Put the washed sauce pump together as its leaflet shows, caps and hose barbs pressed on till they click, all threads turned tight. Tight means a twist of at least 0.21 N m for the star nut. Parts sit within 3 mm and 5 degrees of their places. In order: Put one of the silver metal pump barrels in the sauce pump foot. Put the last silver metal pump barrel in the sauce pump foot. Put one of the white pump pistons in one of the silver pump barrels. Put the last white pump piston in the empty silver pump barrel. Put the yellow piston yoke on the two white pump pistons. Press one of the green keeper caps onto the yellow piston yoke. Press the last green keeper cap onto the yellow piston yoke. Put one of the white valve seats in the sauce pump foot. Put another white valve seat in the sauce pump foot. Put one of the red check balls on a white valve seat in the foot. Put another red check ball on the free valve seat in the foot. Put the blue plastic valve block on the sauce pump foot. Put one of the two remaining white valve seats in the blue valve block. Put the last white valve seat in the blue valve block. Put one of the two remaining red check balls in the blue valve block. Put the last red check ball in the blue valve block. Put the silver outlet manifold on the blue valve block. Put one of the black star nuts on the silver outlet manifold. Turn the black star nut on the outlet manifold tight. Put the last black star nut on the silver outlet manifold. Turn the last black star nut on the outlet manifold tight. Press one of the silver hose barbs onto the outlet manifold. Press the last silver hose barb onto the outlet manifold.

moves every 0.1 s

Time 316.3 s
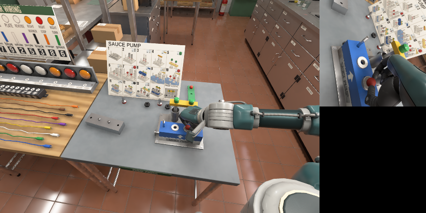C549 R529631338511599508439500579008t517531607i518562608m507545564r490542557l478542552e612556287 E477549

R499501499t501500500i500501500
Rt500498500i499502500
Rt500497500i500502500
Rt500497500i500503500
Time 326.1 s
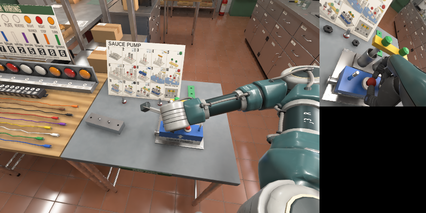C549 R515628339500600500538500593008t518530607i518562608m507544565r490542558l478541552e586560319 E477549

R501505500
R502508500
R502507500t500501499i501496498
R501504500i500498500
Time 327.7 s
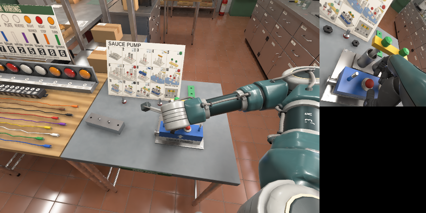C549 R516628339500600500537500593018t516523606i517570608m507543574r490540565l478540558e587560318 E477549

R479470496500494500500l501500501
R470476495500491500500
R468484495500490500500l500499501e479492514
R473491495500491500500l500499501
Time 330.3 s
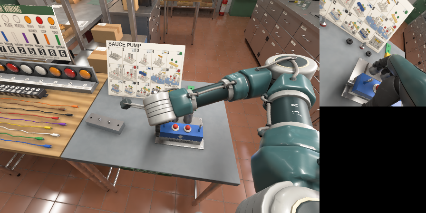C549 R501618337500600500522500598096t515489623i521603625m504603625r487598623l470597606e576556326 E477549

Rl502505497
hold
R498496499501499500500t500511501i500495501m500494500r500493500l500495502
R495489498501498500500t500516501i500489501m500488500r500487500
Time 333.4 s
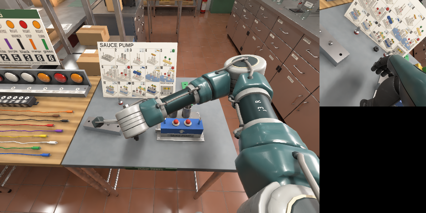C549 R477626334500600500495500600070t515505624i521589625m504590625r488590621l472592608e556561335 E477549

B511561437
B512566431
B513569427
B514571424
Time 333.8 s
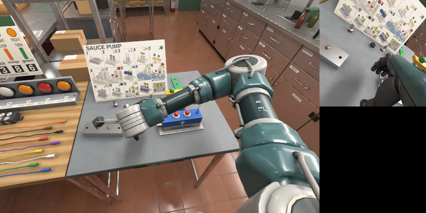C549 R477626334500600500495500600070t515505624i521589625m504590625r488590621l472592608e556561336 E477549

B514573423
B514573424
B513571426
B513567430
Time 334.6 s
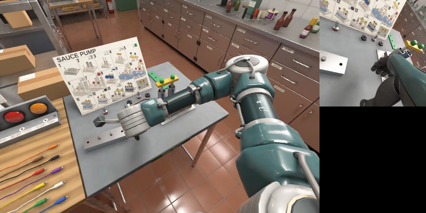C549 R478626334500600500495500600070t515505624i521589625m504590625r488590621l472592608e557561333 E477549

B505532467
B503522477
B501512487
hold
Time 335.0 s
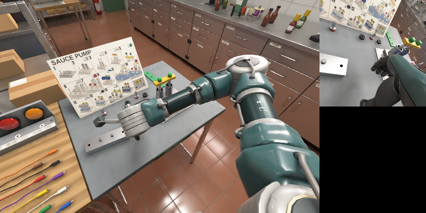C549 R478626334500600500495500600070t515505624i521589625m504590625r488590621l472592608e558561333 E477549

hold
hold
hold
hold
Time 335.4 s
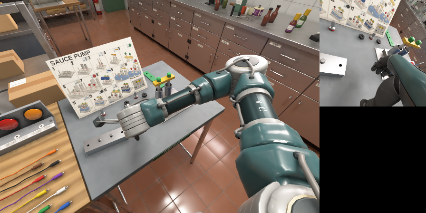C549 R477626334500600500495500600070t515505624i521589625m504590625r488590621l472592608e556561333 E477549

R491500498500498500500
R483501498500495500500
R472502497500491500500
R464503496500488500500
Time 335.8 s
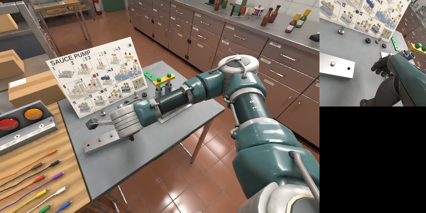C549 R469627334500600500487500599070t515505624i521589625m504590625r488590621l472592608e552562334 E477549

R456504495500486500500e468502504
R452505495500485500500e466499504
R453505496500485501500
R457505496500486501500
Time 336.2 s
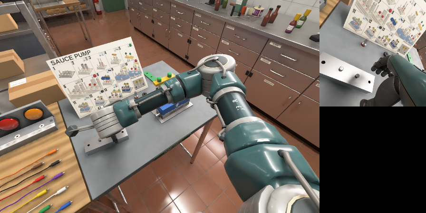C549 R451629332500600500467500594070t515505624i521589625m504590625r488590621l472592608e538562336 E477549

R465506496500488501500
R472507497500491501500
R481507498501494501500
R488506498501496500500
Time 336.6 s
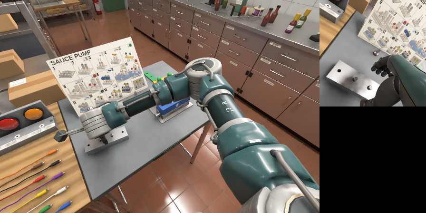C549 R441632332500600500456500590070t515505624i521589625m504590625r488590621l472592608e530565335 E477549

R495504498500498500500
hold
hold
hold
hold
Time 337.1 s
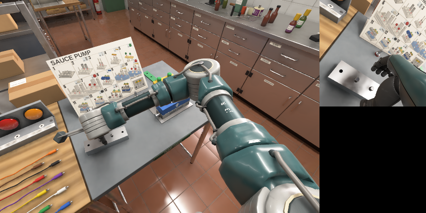C549 R440632332500600500455500589070t515505624i521589625m504590625r488590621l472592608e529565335 E477549

R499506502e499499500
R498513505t500501500i500498500m500498500r500498500l500498501
R498518505t500505500m500499500
R499519502t500501500m500498500
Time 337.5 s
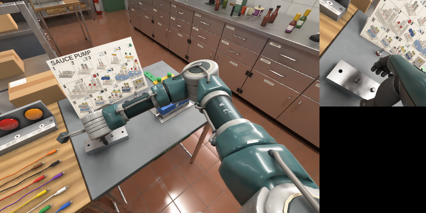C549 R440637334500600500455500589067t515506624i521588625m504589625r488589621l472591609e529567335 E477549

R500520500m500499500
R500520499
R499516499
R499512499
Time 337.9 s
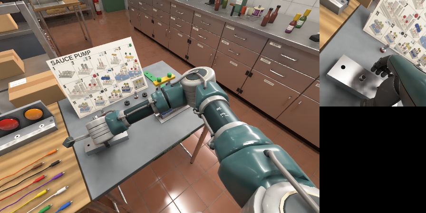C549 R440645334500600500454500589067t515506624i521588625m504588625r488588621l472590609e528572334 E477549

R500506499
hold
hold
Rt500503500i500498500m500497500r500497500l500498500
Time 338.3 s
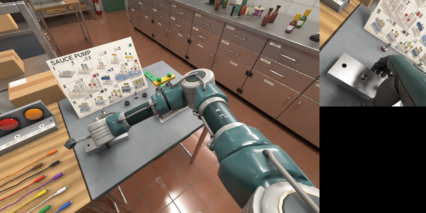C549 R440646334500600500455500589067t515506624i521588625m504588625r488588621l472590609e528573334 E477549

R499500499t500509500i500492500m500492500r500491500l500492500
Rt500512500i500488500m500488500r500488500l500488500
Rt500512500i500488500m500488500r500488500l500489500
Rt500503500i501500500m500501500r500499500l500497500
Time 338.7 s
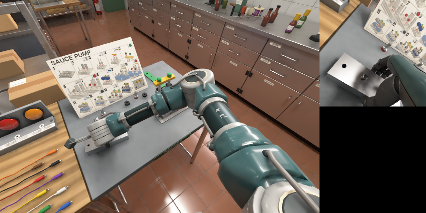C549 R440646334500600500455500589052t515512625i521579626m504579626r488579622l472578609e528573334 E477549

Rt501518498i500494499m500499499r500498500
Rt503534493i500487498m500495498r500496499
Rt503540488i499481496m500490497
R499498499t503538489
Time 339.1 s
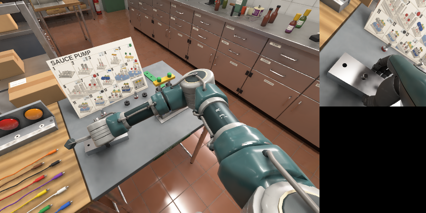C549 R440646334500600500454500589050t515515624i521580625m504580625r487580622l472579609e528573334 E477549

R499490499t503541487i499477495m501486497l500496500
R499480499t503540488r501494499e501486503
R499463499e504477505
R501449499t502540487r501494499e505471505
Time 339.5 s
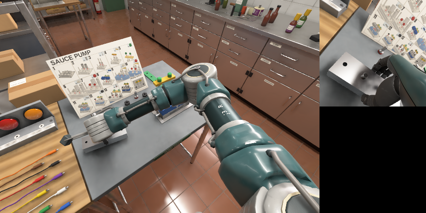C549 R440640333500600500455500589050t517515625i520580625m504579625r488579621l472576609e529568334 E477549

R504442501e511468505
R510443505500499500500e518467504
R520449513500498500500e528471502
R529457519500498500500t500540487l501498500
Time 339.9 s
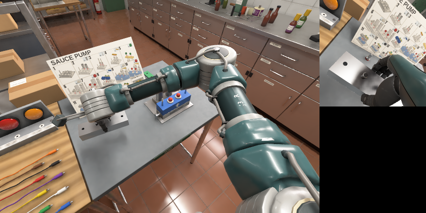C549 R446617337500600500454500589049t517515625i520580625m504579625r488579621l472576609e536556336 E477549

R538470525500498500500
R543481528501497500500
R546489530501497500500
R546493530500497500500
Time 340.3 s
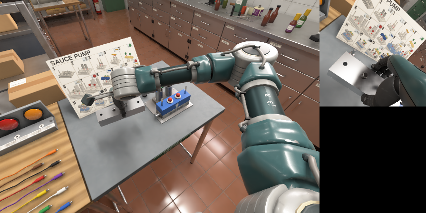C549 R463611349500600500450500587049t517515625i520580625m504579625r488579621l473575609e556552333 E477549

R546495530500498500500t499540487l500499500
R546495530501498500500
R546495530501498500500
R547494530500497500500
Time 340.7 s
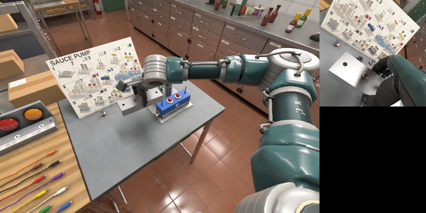C549 R482610361500600500447500585049t516515625i520580625m504580625r488579621l472576609e575553326 E477549

R547494529500497500500
R546494529t499539488
R546495529501498500500
R546495530501497500500
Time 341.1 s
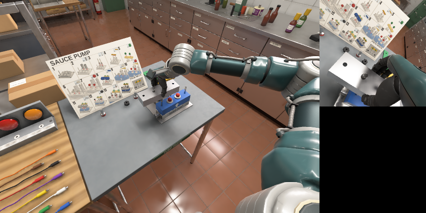C549 R501609374500600500444500583049t516515625i520580625m504580625r488579621l472576609e588554317 E477549

R545495529
R542496527500498500500
R535497522500498500500
R529498518501498500500
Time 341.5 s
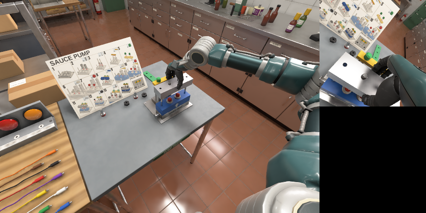C549 R516609384500600500442500581049t516515625i520579625m504580625r488579621l472576609e594554312 E477549

R520499512t499538488i500478496m500487497
R513500507
R505499502
hold
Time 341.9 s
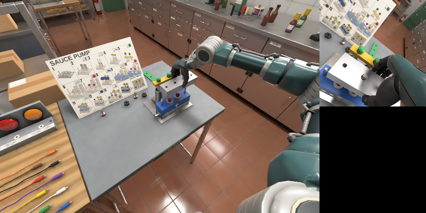C549 R522610388500600500441500581050t515514624i521579626m504579625r488579621l472576609e596555310 E477549

hold
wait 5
R499497497500499500500
R497498495
R496499494
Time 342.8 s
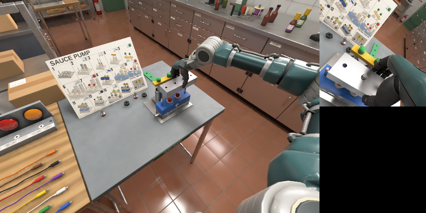C549 R521610387500600500441500580050t514514624i521579626m504579625r488579621l473576609e596555310 E477549

R496499494
R496499494
R496499494499500500500i500479496l499499500
R495499494
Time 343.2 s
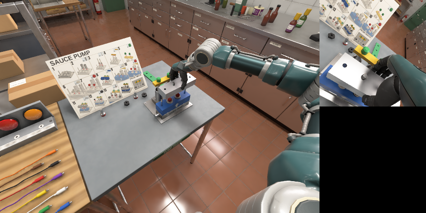C549 R520611386500600500441500580050t514514624i521579626m504579625r488579621l472576609e596555310 E477549

R495499494
R496499494
R496498494
R496498494
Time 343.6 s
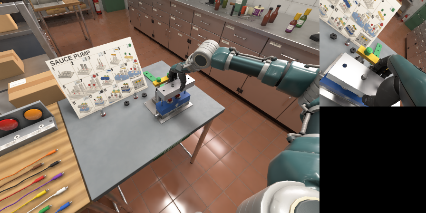C549 R518612384500600499441501580050t514514624i521579626m504579626r488580621l472576609e596556310 E477549

R496499494
R496499495500500499500
R496499495t502538489
R496499495
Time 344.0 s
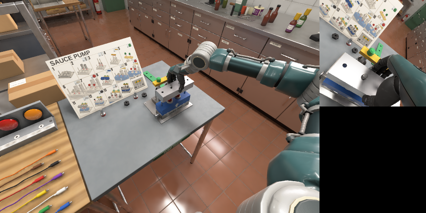C549 R517613382501600499441501580050t515514624i521579626m504579626r488580621l472576609e595556310 E477549

R498500496
R499500497
hold
R499499499
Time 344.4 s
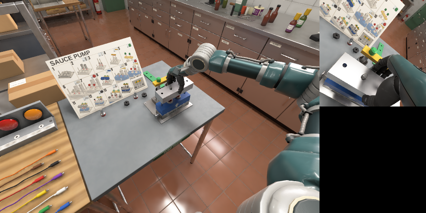C549 R517614382501600499441501580050t515514625i521579626m504579626r488579621l472576609e595556310 E477549

R499499499
R500500498
R501501498500500502500
R501501498500500503500
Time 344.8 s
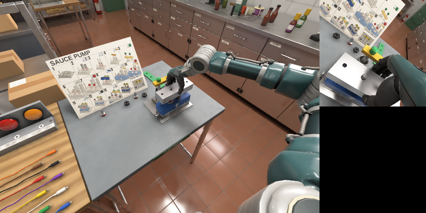C549 R517616382499600499440500580050t515515625i521579626m504579626r488580621l472576609e596556310 E477549

R502501498501500503500
R501501498501500503500
R501501498500500503500
R501501498500500502500
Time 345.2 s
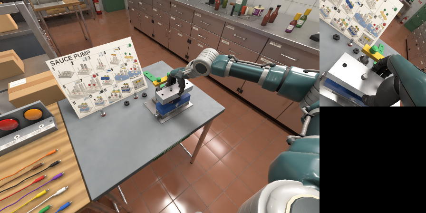C549 R517617382496600500440498580050t515515625i521579626m504580626r488580621l472576609e597557309 E477549

R501501498
R501502498
R501502498
R500502498
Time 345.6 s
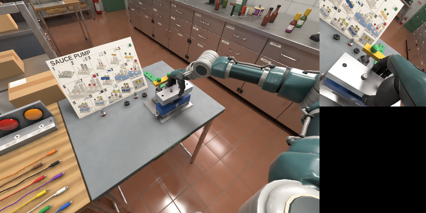C549 R518619382495600500440497580050t515515625i521579626m504580626r488580621l472576609e597558309 E477549

R500502498499500499500
R500503498499500498500
R499503498499501497500
R498503498500501496500
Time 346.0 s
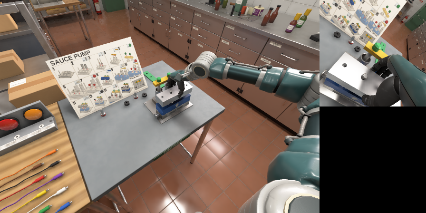C549 R517621382497600499440499580050t515515625i521579626m504580626r488580621l472576609e596558310 E477549

R498503498500500496500
R498503498499500497500
R499503498
R499503498
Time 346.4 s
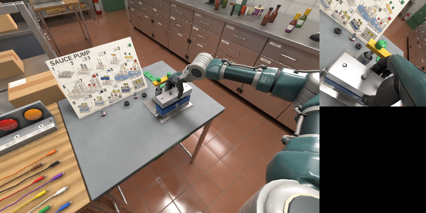C549 R517623382501600498440502580050t515515625i521579626m504580626r488580621l472575609e595558311 E477549

R499503498
R499503498
R499502498
R499502498
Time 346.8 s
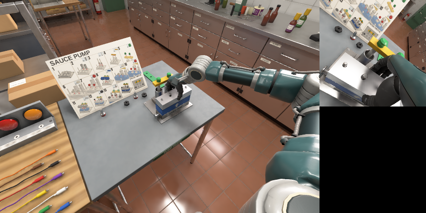C549 R517626382501600499440502580050t515515625i521579626m504580626r488580621l472575609e594559311 E477549

R499503498
R499502498
hold
hold
R499497499
